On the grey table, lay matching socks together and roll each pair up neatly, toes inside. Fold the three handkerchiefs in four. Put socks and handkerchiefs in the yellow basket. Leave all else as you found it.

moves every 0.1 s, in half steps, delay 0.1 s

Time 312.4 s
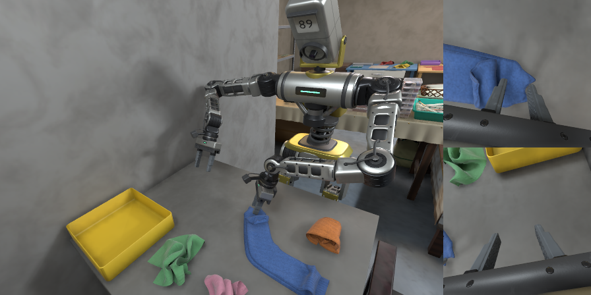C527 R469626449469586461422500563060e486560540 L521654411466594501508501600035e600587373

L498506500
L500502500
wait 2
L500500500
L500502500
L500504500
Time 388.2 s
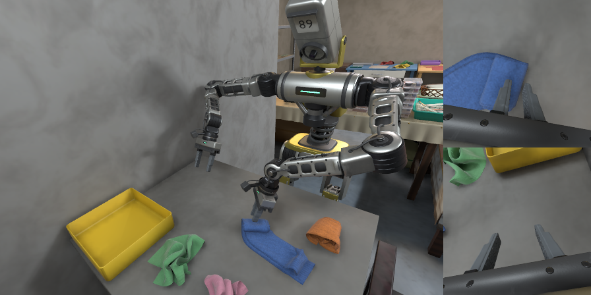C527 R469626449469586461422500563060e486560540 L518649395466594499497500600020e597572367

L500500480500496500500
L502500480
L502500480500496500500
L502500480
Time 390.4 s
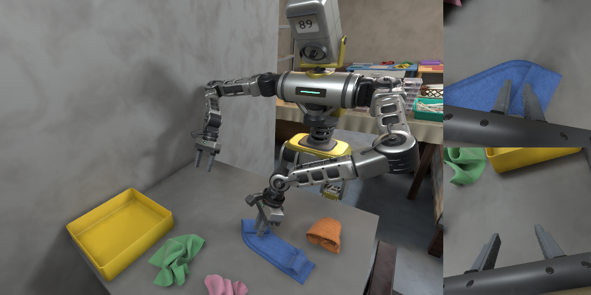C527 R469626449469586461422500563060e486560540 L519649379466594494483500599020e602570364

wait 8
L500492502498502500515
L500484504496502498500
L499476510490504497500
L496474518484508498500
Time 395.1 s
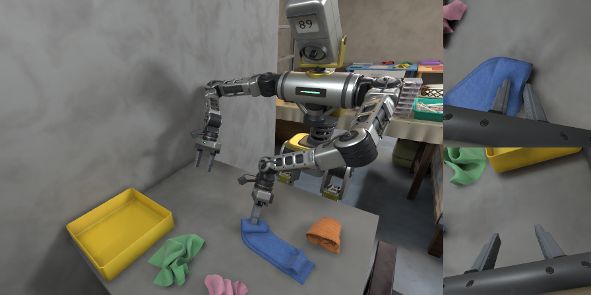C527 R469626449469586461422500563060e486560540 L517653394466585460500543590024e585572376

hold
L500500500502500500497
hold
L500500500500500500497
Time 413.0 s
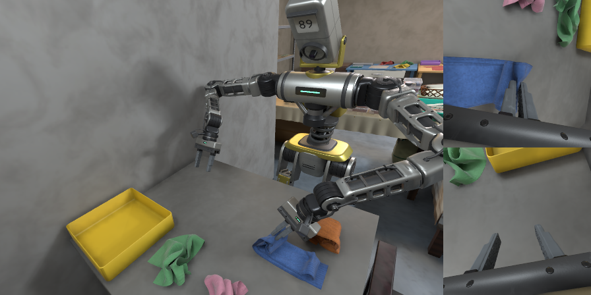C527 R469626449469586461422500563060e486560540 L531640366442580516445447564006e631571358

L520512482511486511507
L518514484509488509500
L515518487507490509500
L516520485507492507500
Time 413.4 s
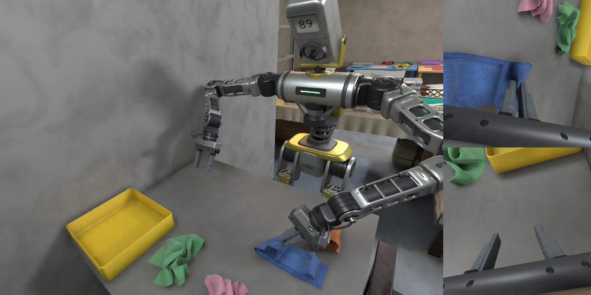C527 R469626449469586461422500563060e486560540 L535642362434573516444437554006e638574359

L515524487507492507500
L513524489505492507500
L511520493503494506500
L507512495
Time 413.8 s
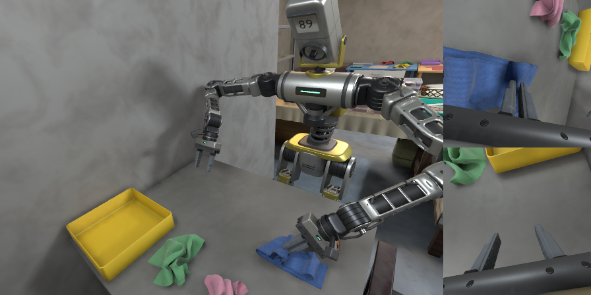C527 R469626449469586461422500563060e486560540 L538647359429569515444432547006e642578360

L502508496502498500500
hold
hold
hold
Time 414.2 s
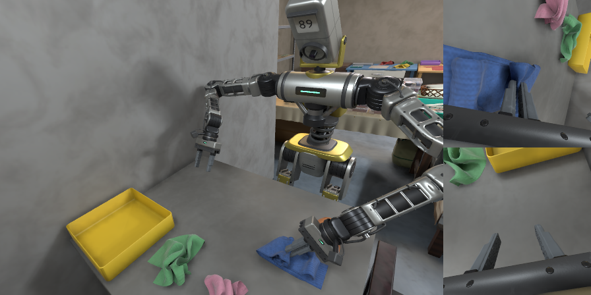C527 R469626449469586461422500563060e486560540 L539649358428568515444431546006e642580361

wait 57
L504502498
L506504497498500498500
L509504495496502498500
L506504497496502498500
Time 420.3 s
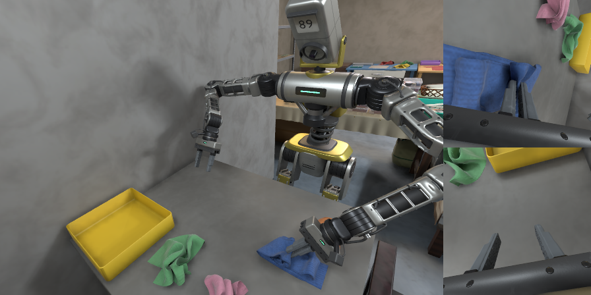C527 R469626449469586461422500563060e486560540 L540649358429569514444432546006e643580361

L504504496498500498500
hold
hold
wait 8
L504496498500500500524
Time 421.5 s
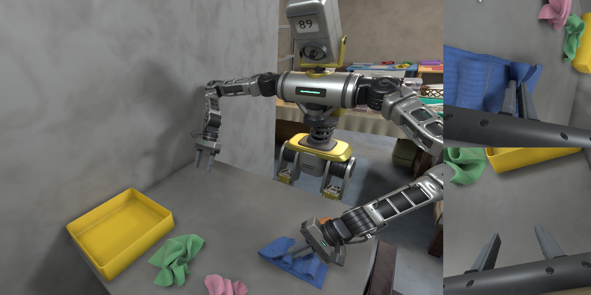C527 R469626449469586461422500563060e486560540 L541650357429570514443433547006e643579361

L506492497498500498500e503486494
L509488493493500491500e495470487
L511488491488500483500
L509484493484500478500
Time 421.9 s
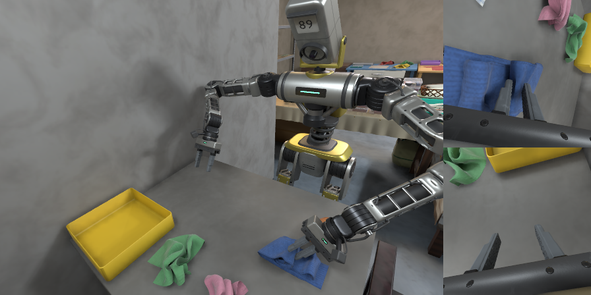C527 R469626449469587461422500563060e486560540 L542648357433573511440437550030e643576360

L504482496482500476500
L500480498480500476500
L498480500480502478500
L498478502482502478500
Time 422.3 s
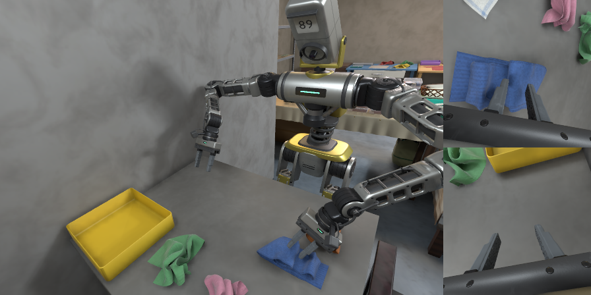C527 R469626449469586461422500563060e486560540 L543644356446584501431456558030e639569357

L498478502482502478500
L496480504482502478500
L491484507480504478500e452478497
L485486513480506478500
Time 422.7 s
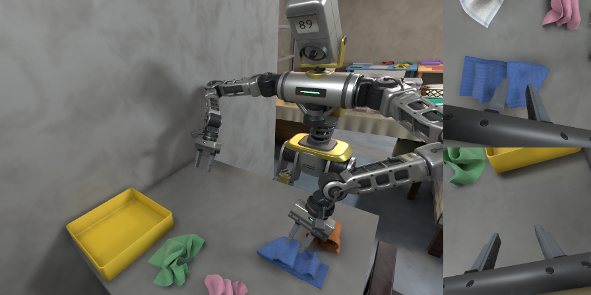C527 R469626449468586461422500563060e486560540 L542640356460591489427475563030e633565356

L480486516482508478500
L476490520482508480500
L474492522482506480500
L474498522484506482500
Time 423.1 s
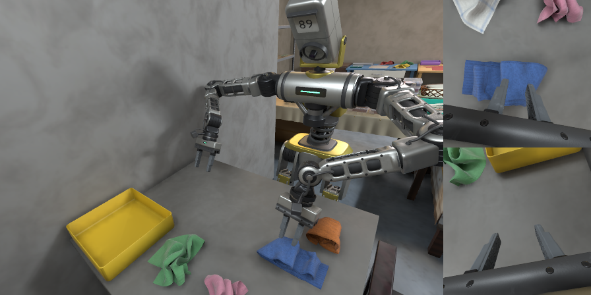C527 R469626449468586461422500563060e486560540 L538637360474594478428496570030e620562357

L476502520485508486500
L476508522485508486500
L474508522487508489500
L478508518491506491500
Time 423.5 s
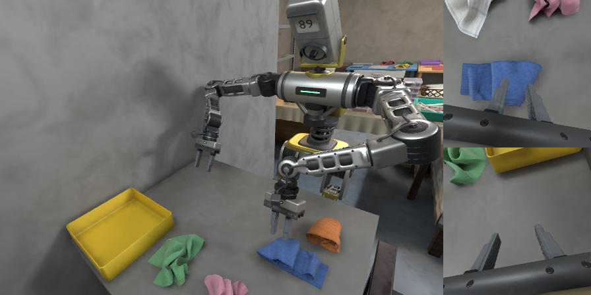C527 R469626449468586461422500563060e486560540 L532638365483593468433512573030e608561360

L489506511495502493500
hold
hold
hold
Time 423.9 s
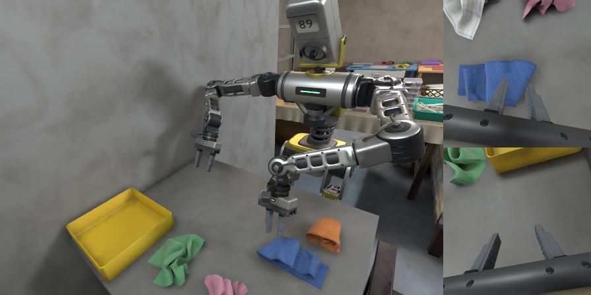C527 R469626449469586461422500563060e486560540 L530639367486593465434517573030e601562363

L504500496502500502515
L511502491505498507500
L524502484511496513500e546496480
L532502479514494517500
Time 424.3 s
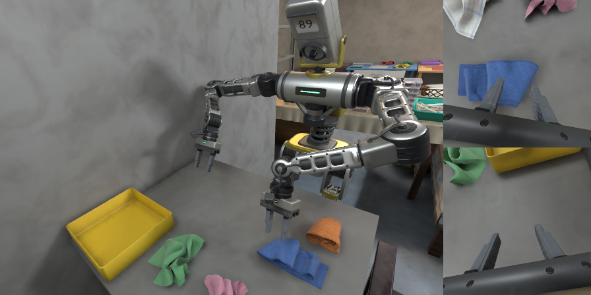C527 R469626449469586461422500563060e486560540 L531639366484593467434515573045e604562362

L534504477518492518500
L532508479518492518500
L526508480518492518500
L524510484518492518500
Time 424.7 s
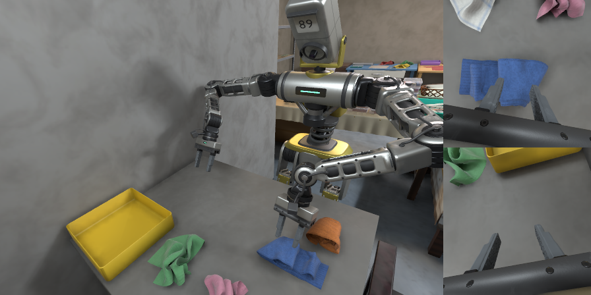C527 R469626449469586461422500563060e486560540 L539640361472593478429495570045e618563357

L517512490518492518500
L513514491516492518500
L509520493511494511500
L507528495504498504500
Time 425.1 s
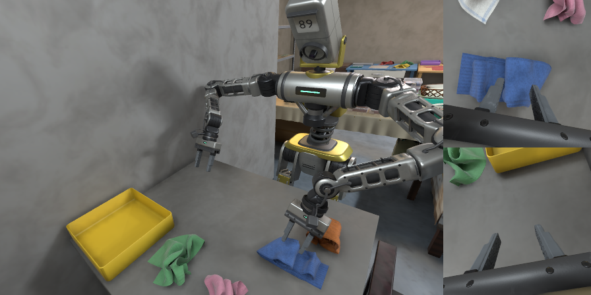C527 R469626449469586461422500563060e486560540 L542643358461591488426477564045e629566356

L502538498
L502544500e492514503
L502536498
L502522498
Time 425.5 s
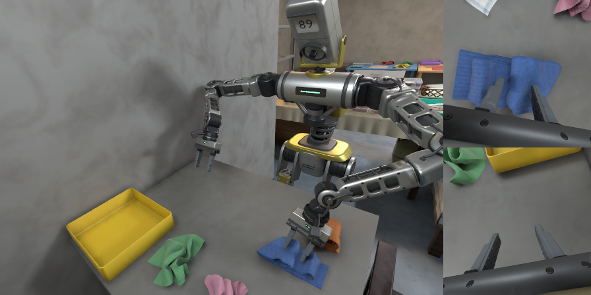C527 R469626449469587461422500563060e486560540 L543651358460591489427476563045e630569357

L502510500
hold
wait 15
L498504502500502500500
L494504503500506500500
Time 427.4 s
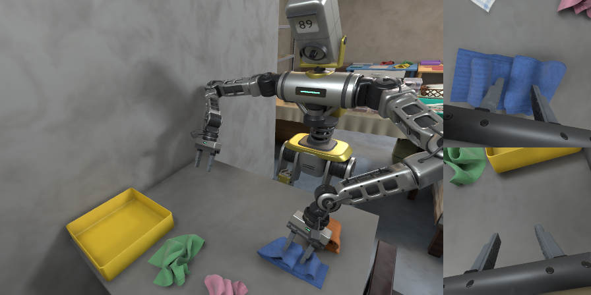C527 R469626449469586461422500563060e486560540 L543653358460591488426476563045e629570357

L485504507502516500500
L477502510500526500500
L469502513500530500500
L465502513500530500500
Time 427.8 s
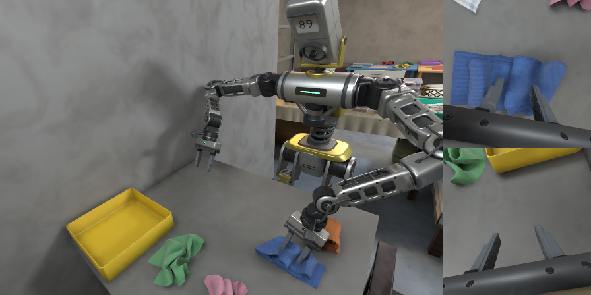C527 R469626449468586461422500563060e486560540 L540653359459591493434476571045e627570358

L465502513500530500500
L467500511500528500500
L469502511500528500500
L469502511500530500500
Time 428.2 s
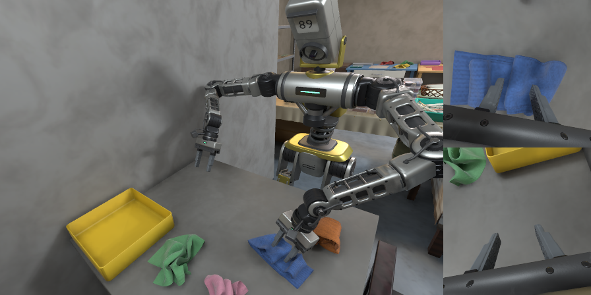C527 R469626449468586461422500563060e486560540 L533653362459591502451476584045e620571359

L469502513500530500500
L469502513500530500500
L469502511500530500500
L469502511500530500500
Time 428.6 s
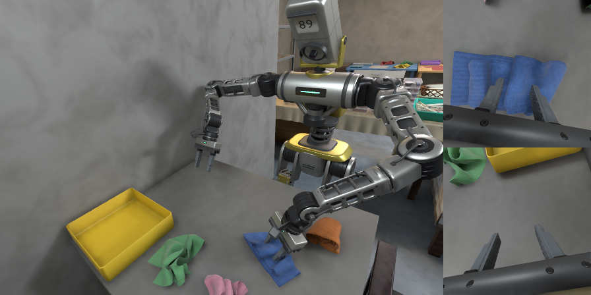C527 R469626449469586461422500563060e486560540 L526653364460591511471476592045e613573361

L469502511500530500500e462506516
L469502511498528500500
L469500511498528500500
L471502511500528500500
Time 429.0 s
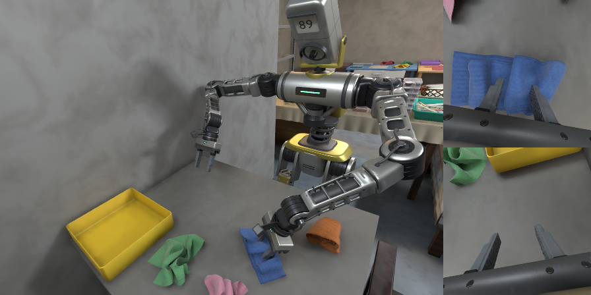C527 R469626449469586461422500563060e486560540 L520653366464591520491476597045e605575364

L477502508500522500500
L485502507500514500500
hold
hold
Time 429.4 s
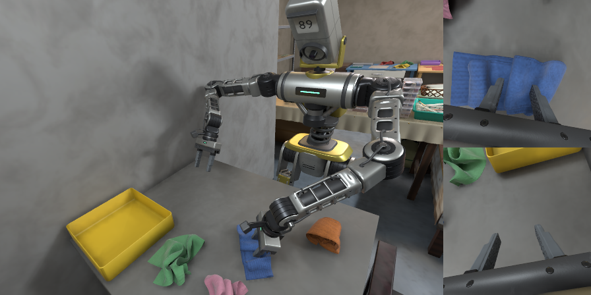C527 R469626449469586461422500563060e486560540 L515653368468591525506476597045e598577368

hold
hold
L500500500494498501497
L500498500488496501500
L500496500484496500497
